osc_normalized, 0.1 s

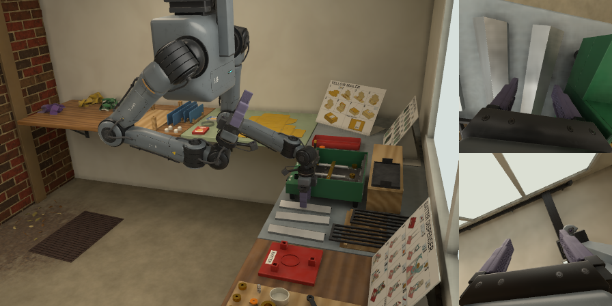R 233 -201 598, 45 2 89, -19 98 7, 94. L 336 248 42, 0 0 -100, 1 100 0, 69. Base. Camera 630 -1357 932, -34 86 -38, 94 35 -5

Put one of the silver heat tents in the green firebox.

[0.000, 0.000, 0.000, 0.000, 0.000, 0.000, -1.00, 0.001, 0.003, -0.056, 0.000, 0.000, 0.000, -0.46, 0.000, 0.000, 0.000]
